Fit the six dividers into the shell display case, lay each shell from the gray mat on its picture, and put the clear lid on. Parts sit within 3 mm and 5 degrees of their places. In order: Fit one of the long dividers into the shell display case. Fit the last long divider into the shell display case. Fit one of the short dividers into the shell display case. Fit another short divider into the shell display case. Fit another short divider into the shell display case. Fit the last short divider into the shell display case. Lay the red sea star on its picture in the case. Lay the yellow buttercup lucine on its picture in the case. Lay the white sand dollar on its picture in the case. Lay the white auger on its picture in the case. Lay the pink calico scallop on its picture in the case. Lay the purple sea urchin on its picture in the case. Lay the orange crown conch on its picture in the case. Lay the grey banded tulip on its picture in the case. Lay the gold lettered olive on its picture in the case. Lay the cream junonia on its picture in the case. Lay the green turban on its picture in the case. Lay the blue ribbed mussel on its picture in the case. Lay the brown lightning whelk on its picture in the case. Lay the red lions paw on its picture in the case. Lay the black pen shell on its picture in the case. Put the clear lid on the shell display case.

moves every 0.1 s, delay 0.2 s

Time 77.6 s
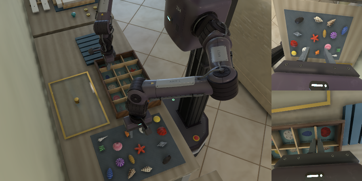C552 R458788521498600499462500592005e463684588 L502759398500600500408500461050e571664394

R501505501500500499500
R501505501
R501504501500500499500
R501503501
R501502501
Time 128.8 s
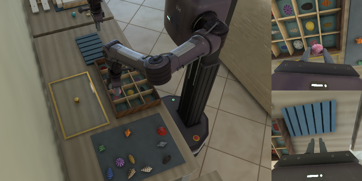C552 R439767584500600500462500592016e491676632 L474777472500600500522500402043e520681421

L501511501
L501505499
hold
hold
hold
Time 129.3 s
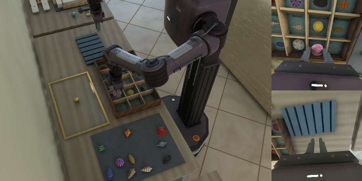C552 R439767584500600500461500592016e491677632 L473785475500600500537500407043e519687424

hold
L502500500
L502502500
L501504499
L501504499
L502504500
L502504500
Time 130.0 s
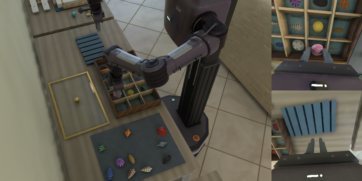C552 R439767584500600500462500592016e491677632 L474786475500600500537500407043e519687424

L501505500
L501505499
L501504499
L501504499
L501504500
